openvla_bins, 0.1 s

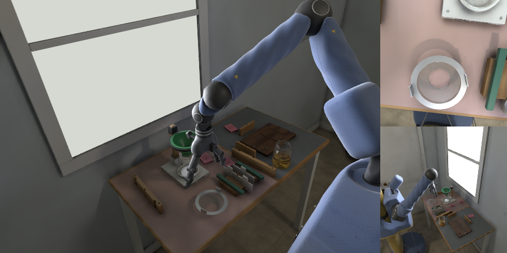R 58 174 1038, 5 84 54, 72 -41 56, 152, tips 0 -92 177, 15 91 178, -15 90 178. Base. Camera 880, -7 -85 -53

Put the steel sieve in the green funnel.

131 143 131 127 116 120 255 128 128 128 128 128 128 128 128 128 128 128 128
